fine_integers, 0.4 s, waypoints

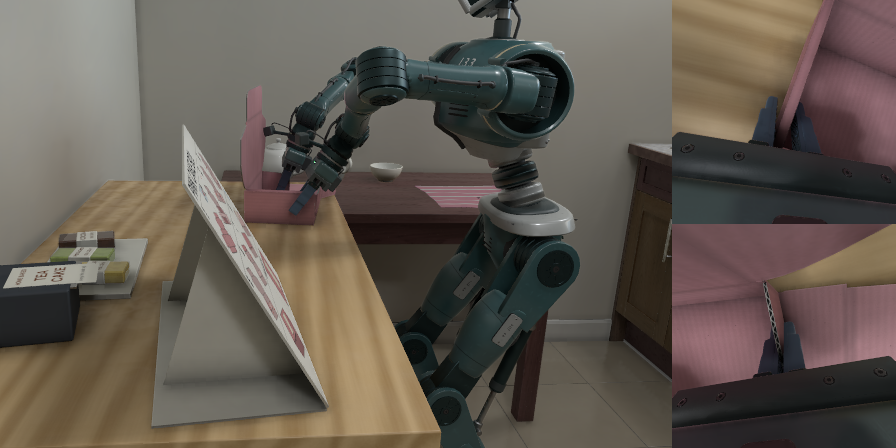R 506 -194 18, 37 -2 -93, -4 -100 1, 2. L 478 48 40, 58 3 -81, 1 -100 -4, 17. Base. Camera 552 1415 405, -12 -95 -28, -99 11 3
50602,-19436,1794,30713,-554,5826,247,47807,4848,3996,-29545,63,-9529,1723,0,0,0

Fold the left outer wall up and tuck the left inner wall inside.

50110,-18579,1390,30915,67,5572,5,48107,4438,3730,-29481,-82,-9403,759,-6,-6,-1
